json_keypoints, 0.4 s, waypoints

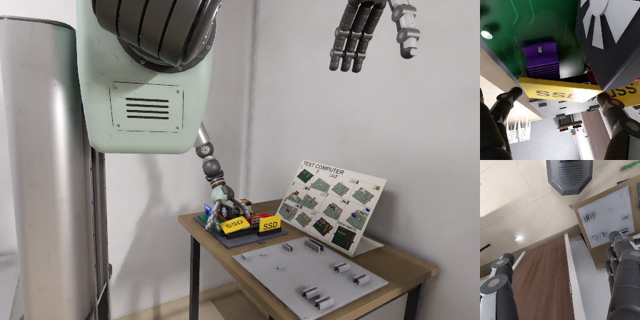R 385 -143 574, 0 0 -100, 0 100 0, 126, tips 0 -75 145, 23 74 147, 0 74 147, -23 74 147. L 298 463 54, 33 -51 -80, 94 24 23, 107, tips 0 63 145, 23 -102 130, 0 -61 148, -23 -101 130. Base. Camera 91 -561 482, 21 96 -18, 98 -20 5
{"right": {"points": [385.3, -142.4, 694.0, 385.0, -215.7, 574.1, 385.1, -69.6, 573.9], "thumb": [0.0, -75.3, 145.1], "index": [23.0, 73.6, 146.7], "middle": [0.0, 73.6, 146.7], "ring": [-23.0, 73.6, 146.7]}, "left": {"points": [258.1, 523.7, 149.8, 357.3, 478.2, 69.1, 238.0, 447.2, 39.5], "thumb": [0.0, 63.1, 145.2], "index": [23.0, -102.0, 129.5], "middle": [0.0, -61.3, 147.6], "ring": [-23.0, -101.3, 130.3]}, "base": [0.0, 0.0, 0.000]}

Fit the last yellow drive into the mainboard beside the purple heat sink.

{"right": {"points": [385.4, -142.6, 694.0, 385.1, -215.7, 574.1, 385.2, -69.6, 573.9]}, "left": {"points": [257.6, 524.2, 143.7, 340.1, 473.2, 59.9, 254.9, 451.1, 38.4], "thumb": [0.0, 54.2, 145.8], "index": [23.0, -100.1, 131.2], "middle": [0.0, -48.1, 147.4], "ring": [-23.0, -99.1, 131.9]}}
